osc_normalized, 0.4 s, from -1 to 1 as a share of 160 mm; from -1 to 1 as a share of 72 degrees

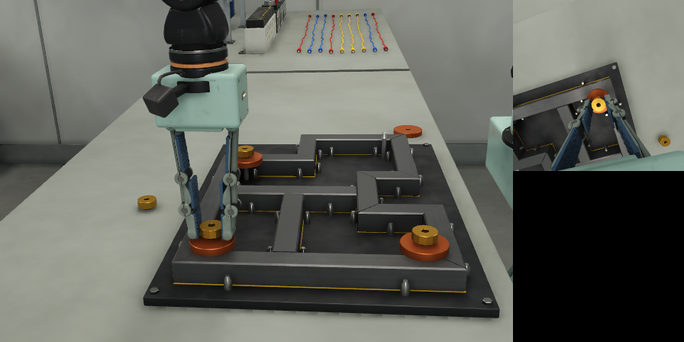R 471 146 927, 0 2 -100, 100 -4 0, 28. Base. Camera 318 793 1251, 13 -92 -37, -99 -13 -5

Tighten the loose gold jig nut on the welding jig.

[0.004, 0.000, -0.003, -0.001, 0.018, -0.674, 1.00, 0.000, 0.000, 0.000]
